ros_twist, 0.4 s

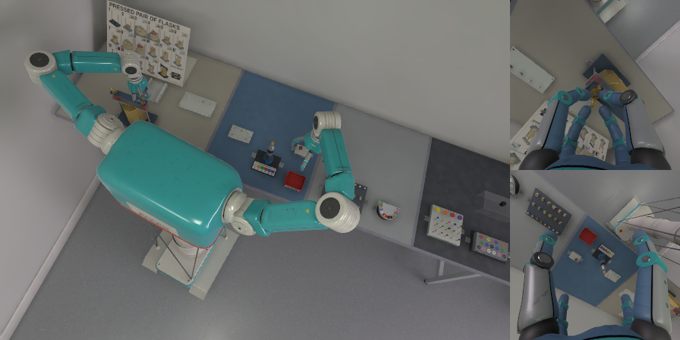R 338 -363 1282, 0 0 -100, 0 100 0, 126, tips 0 -73 123, 72 0 123, 0 72 123, -72 0 123. L 313 383 1084, -2 0 -100, -99 -13 2, 22, tips 0 18 123, 17 0 123, 0 -18 123, -18 0 123. Base. Camera -293 -350 2419, 38 10 -92, 47 -88 10

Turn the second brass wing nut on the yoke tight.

right_twist: {linear: {x: 0.000, y: 0.000, z: 0.000}, angular: {x: 0.00, y: 0.00, z: 0.00}}
right_gripper: {position: 0.126}
right_thumb: {thumb_x: 0.000, thumb_y: 0.000, thumb_z: 0.000}
right_index: {index_x: 0.000, index_y: 0.000, index_z: 0.000}
right_middle: {middle_x: 0.000, middle_y: 0.000, middle_z: 0.000}
right_ring: {ring_x: 0.000, ring_y: 0.000, ring_z: 0.000}
left_twist: {linear: {x: 0.000, y: -0.001, z: -0.001}, angular: {x: 0.03, y: 0.00, z: 2.05}}
left_gripper: {position: 0.022}
left_thumb: {thumb_x: 0.000, thumb_y: 0.000, thumb_z: 0.000}
left_index: {index_x: 0.000, index_y: 0.000, index_z: 0.000}
left_middle: {middle_x: 0.000, middle_y: 0.000, middle_z: 0.000}
left_ring: {ring_x: 0.000, ring_y: 0.000, ring_z: 0.000}
cmd_vel: {linear: {x: 0.000, y: 0.000}, angular: {z: 0.000}}
